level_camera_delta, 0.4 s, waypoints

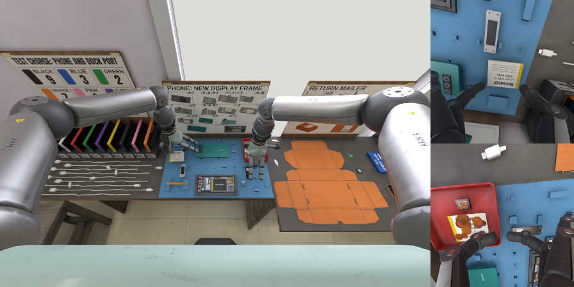R 179 687 400, 0 100 -3, -1 -3 -100, 14, tips 0 -18 129, 23 100 131, 0 14 130, -23 100 131. L -191 670 444, 0 100 0, -100 0 -10, 61, tips 0 40 145, 23 -103 129, 0 -38 147, -23 -103 129. Base. Head 0 54. Camera 720, 0 81 59, 100 0 0

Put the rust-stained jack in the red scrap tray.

R397503380504500500498t500501501i500502498m500501501r500502498 L500501500500500500501t500499500i500500500m500499500r500500500 B500500500 E501500
